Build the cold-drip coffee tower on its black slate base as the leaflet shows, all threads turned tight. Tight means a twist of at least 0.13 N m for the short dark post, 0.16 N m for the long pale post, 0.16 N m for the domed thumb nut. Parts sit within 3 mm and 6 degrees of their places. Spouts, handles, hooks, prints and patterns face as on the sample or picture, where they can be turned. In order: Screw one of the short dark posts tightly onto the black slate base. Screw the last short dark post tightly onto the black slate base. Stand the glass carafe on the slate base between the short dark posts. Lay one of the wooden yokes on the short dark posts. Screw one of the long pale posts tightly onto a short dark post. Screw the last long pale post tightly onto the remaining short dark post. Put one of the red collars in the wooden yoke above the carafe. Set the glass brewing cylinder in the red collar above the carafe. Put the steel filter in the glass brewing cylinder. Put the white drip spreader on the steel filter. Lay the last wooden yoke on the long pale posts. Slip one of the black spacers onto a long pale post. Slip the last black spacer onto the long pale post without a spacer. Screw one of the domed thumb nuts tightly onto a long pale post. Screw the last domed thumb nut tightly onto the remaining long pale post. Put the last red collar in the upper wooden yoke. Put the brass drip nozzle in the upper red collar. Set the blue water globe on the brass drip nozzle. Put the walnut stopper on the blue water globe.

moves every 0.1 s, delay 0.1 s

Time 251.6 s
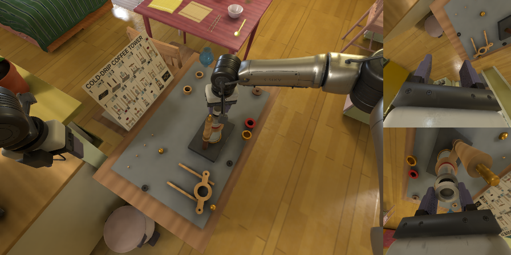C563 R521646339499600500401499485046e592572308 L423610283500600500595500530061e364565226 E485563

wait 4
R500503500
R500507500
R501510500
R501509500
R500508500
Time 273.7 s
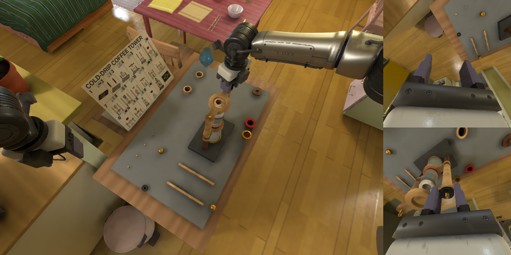C563 R530634355500600500575500566034e592564308 L423610283500600500595500530061e364565226 E485563

hold
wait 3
R500494500
R499487500500500500507
R497479500e501486498
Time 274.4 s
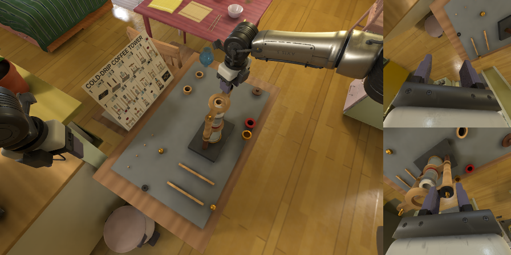C563 R530633355500600500575500566037e593564308 L423610283500600500595500530061e364565226 E485563

R494475499
R484481497500499499500
R472493495500498500500
R461508493500497500500
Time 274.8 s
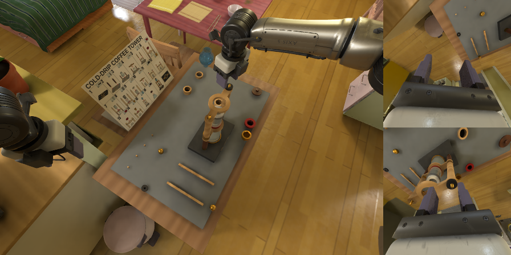C563 R525625354501600500574499567044e591559308 L423610283500600500595500530061e364565226 E485563

R454520492500497500500
R450528491500496500500
R449531491500496500500e453516508
R449532490500496500500
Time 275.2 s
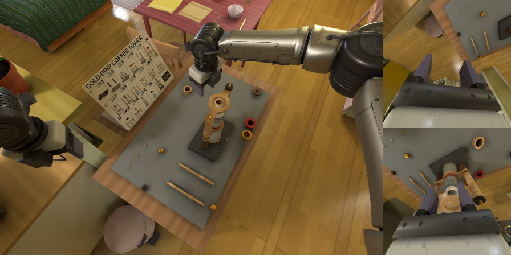C563 R505633350501600500571500570044e576563312 L423610283500600500595500530061e364565226 E485563

R448533489500496501500
R451534485500496500500
R453534481501496500500
R456535476501496500500
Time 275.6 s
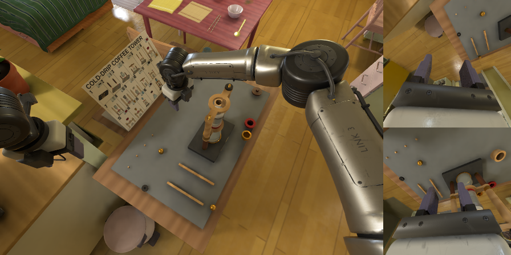C563 R484648344501600500567500575044e556573312 L423611283500600500595500530061e364565226 E485563

R460536472500496501500
R463536467500496501500
R468535463501496500500
R472535459500496500500
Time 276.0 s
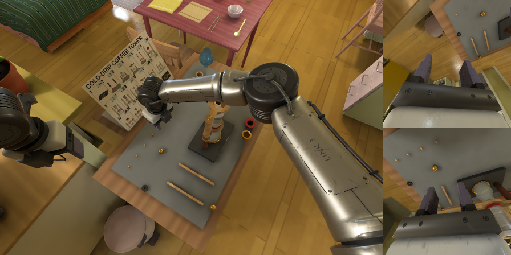C563 R467664331500600500562500578044e540583309 L423611283500600500595500530061e364565226 E485563

R476534456500496500500
R480534453500496500500
R482533451500496500500e480516488
R485532450500496500500
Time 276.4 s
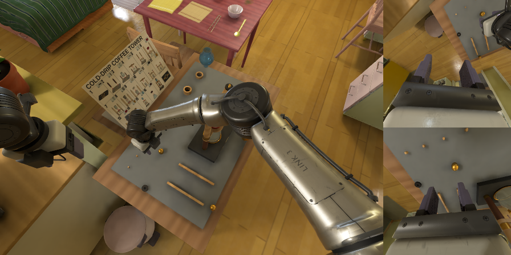C563 R457678312501600500557499582044e530592304 L423611283500600500595500530061e364565226 E485563

R486531450500496500500
R487531451500496501500
R487532453500497501500
R489530461500497500500e487529479
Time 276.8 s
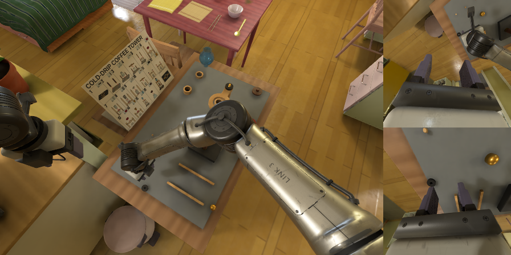C563 R452691291500600501552499585044e521600297 L423610283500600500595500530061e364565226 E485563

R491528470e492530480
R496523483500499500500
R499516493
R500508499
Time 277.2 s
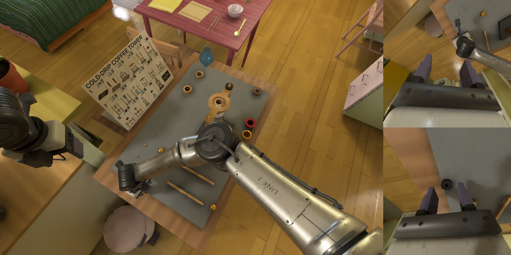C563 R449702280500600501550499586044e516611289 L423610283500600500595500530061e364565226 E485563

hold
hold
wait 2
R499505500
R499510500e501512493
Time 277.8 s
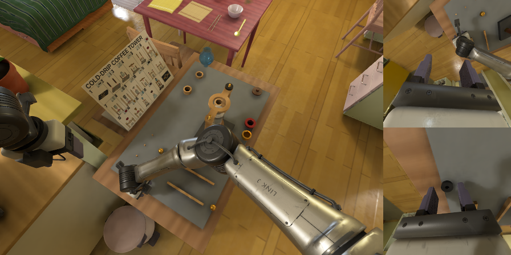C563 R449704279500600501550499586044e516612288 L423610283500600500595500530061e364565226 E485563

R500512499e503515491
R501511500e503513493
R500506500
R500502500
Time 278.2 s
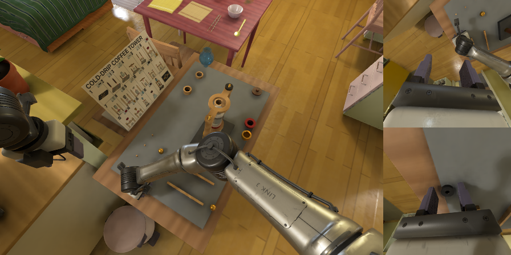C563 R449709279500600501550499586044e517618285 L423611283500600500595500530061e364565226 E485563

hold
R500500501500500500476
hold
hold
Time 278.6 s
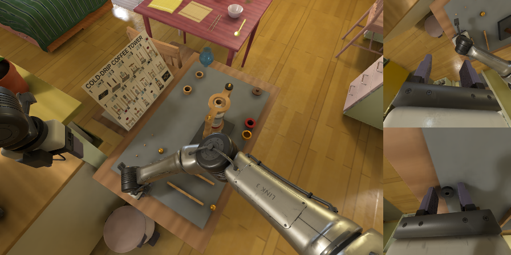C563 R449709279500600501550499586044e517618285 L423610283500600500595500530061e364565226 E485563

hold
hold
hold
hold
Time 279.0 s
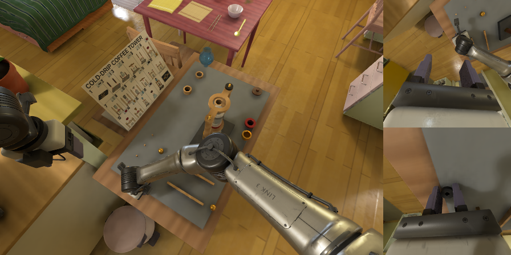C563 R449709279500600501550499586025e517618285 L423610283500600500595500530061e364565226 E485563

hold
R500494499
R500487500
R502476502
R505466504
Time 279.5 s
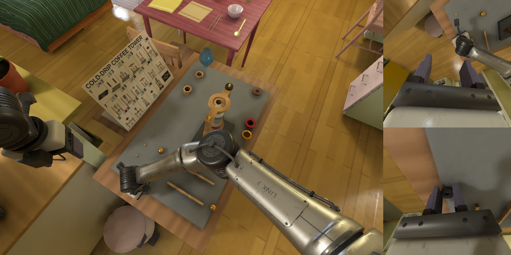C563 R449705279500600501550499586025e517616286 L423610283500600500595500530061e364565226 E485563

R513456509500499500500
R521450514500498500500
R529450520499498499500
R533452523499498499500
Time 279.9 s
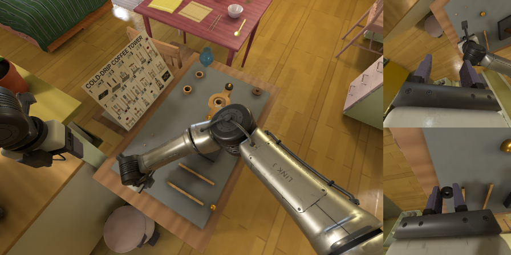C563 R455686284500600501549499587025e525604297 L423610283500600500595500530061e364565226 E485563

R536454525500497500500
R537455525500497500500
R537456525499498499500
R537456526499498499500
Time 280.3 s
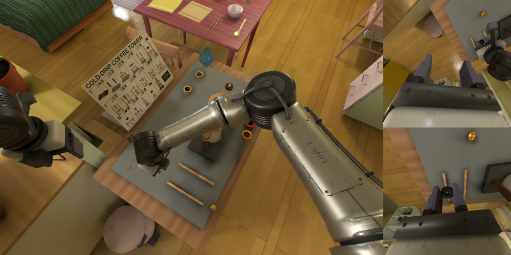C563 R470666294500600501546499589025e541589308 L423610283500600500595500530061e364565226 E485563

R537456526500497500500
R538456525500497500500
R537455525500497500500
R537456526500498499500
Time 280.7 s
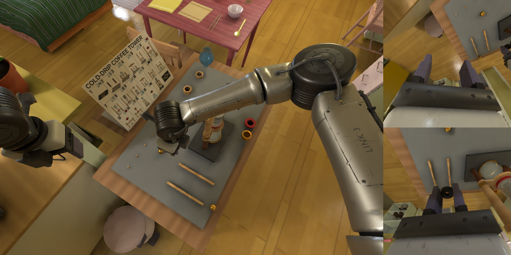C563 R486647305500600501542500591025e560575313 L423610283500600500595500530061e364565226 E485563

R537456525500498499500
R536457524500497500500
R534463523
R531471521499498500500
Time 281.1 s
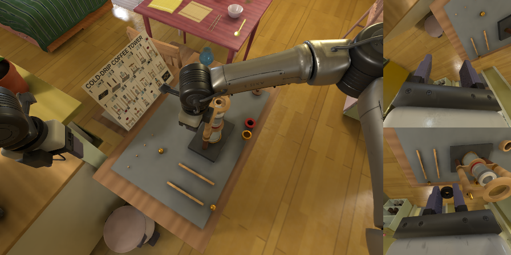C563 R502628316500600501538499592025e579563311 L423610283500600500595500530061e364565226 E485563

R525486517500498499500
R518499513
R510509508
R505512504500500500500
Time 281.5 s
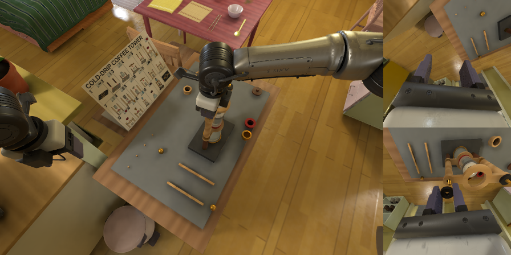C563 R511623323500600501537499593025e589560309 L423610283500600500595500530061e364565226 E485563

R501509501
hold
hold
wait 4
R500503500e500498500
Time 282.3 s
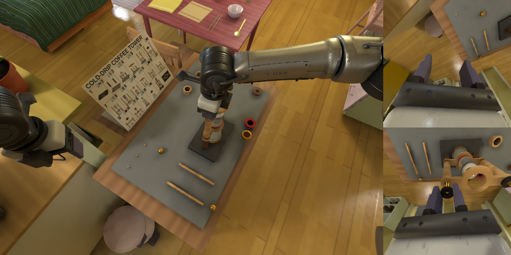C563 R512626323500600501537499593025e590562309 L423610283500600500595500530061e364565226 E485563

R500507500
R500508500
R500509499
R500511500
